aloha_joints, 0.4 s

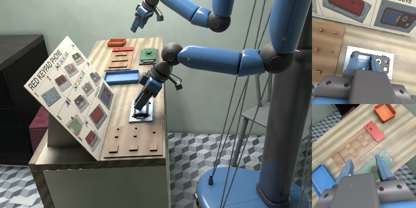R joints 42 0 118 0 -83 0, 424 -524 170, 42 -38 -82, -67 -74 0, 60. L joints -28 -2 98 -10 -62 18, 514 27 49, 56 -12 -82, -21 -98 0, 30. Torso joints 835. Base. Camera 608 967 592, -14 -85 -50, -98 20 -6
[-0.482, -0.027, 1.702, -0.173, -1.084, 0.306, 0.32, 0.732, 0.002, 2.062, 0.000, -1.457, 0.002, 0.64, 0.835, 0.000, 0.000, 0.000]

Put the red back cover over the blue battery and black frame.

[-0.479, -0.027, 1.720, -0.169, -1.100, 0.300, 0.32, 0.732, 0.002, 2.062, 0.000, -1.457, 0.002, 0.64, 0.835, 0.000, 0.000, 0.000]
